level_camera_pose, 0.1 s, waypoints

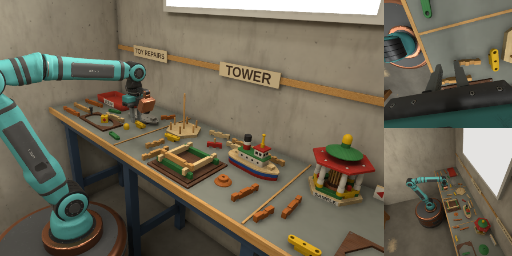R -245 497 1239, 1 100 -1, 69 0 72, 26. Base. Camera 636, 1 40 92, 100 -4 0
R439624560501600499569500572026 B500500500

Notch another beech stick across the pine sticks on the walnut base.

R423625577500600500569500572026
